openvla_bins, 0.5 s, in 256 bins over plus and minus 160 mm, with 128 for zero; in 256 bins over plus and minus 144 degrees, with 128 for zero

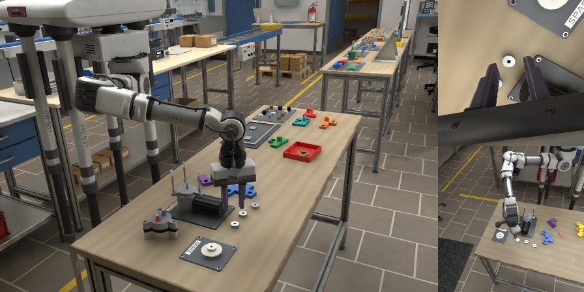R 39 157 1013, 3 92 39, -97 12 -20, 33. Base. Camera 628, -4 -92 -39

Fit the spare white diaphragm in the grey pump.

90 157 70 128 128 128 76 128 128 128
